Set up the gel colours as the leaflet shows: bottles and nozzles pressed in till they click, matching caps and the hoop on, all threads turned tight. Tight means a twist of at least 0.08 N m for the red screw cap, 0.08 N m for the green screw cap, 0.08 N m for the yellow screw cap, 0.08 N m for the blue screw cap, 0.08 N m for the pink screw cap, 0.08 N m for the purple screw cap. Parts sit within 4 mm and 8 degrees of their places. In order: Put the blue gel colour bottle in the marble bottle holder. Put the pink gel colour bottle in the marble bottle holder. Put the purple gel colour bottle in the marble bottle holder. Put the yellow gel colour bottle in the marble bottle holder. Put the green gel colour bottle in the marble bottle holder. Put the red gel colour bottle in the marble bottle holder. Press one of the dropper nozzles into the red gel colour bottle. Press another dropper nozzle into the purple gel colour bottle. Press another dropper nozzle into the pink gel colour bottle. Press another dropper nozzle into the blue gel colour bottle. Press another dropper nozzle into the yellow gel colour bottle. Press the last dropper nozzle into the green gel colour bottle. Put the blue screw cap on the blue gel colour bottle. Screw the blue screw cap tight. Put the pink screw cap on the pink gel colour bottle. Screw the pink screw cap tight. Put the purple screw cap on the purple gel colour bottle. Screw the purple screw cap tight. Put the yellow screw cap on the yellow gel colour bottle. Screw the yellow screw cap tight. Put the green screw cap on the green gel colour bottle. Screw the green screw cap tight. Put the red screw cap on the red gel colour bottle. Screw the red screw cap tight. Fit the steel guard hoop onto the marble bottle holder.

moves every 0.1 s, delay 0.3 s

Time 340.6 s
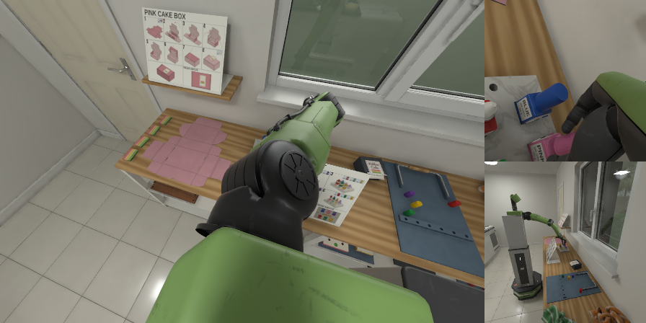C556 R546677405523597506465502594017t517525624i515571625m506543574r490540566e554571338 E428556

R508500498i500494499
R501499499500500500500i500498500
R499500500i500500501
hold
hold
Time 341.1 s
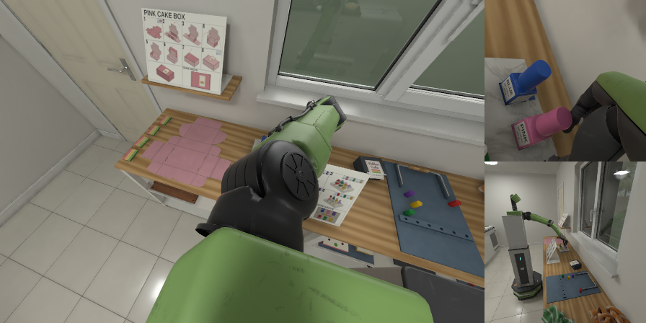C556 R553677407523597505466503594018t515523624i515570625m506543574r490540566e554572337 E428556

hold
R493499516505500502500i500499499
R486500528509499503500
R483500519
R483501500501500501500
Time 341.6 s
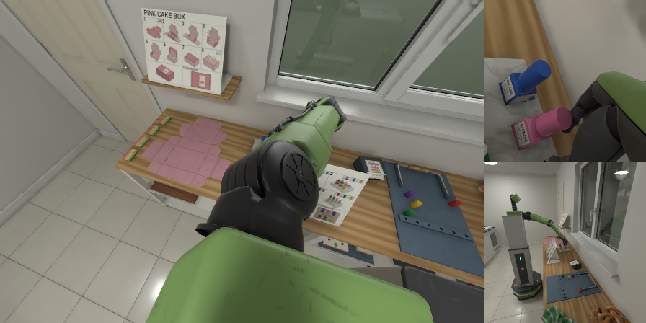C556 R553677407522597505465503594019t515523624i515571626m506543574r490540566e554574336 E428556

R479499494
R477499493t505503500
R488499483496500498500t507508499
R503499473493501496500t506511499
R515500482t502505499
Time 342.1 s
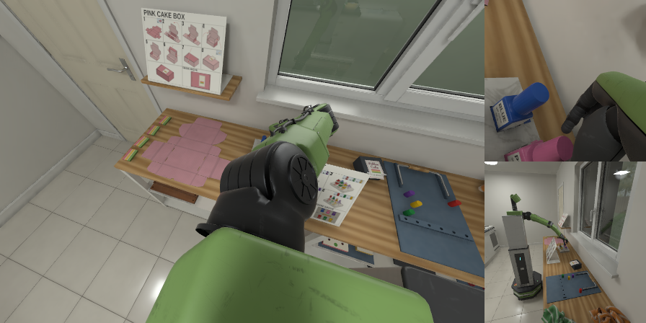C556 R545677412520597512465496594026t510515625i515570625m506543574r490540566e551577337 E428556

R519500499498500500500t499500500
R522499506
R524500506
R512500516504500501500
R496500526508500503500i500494500
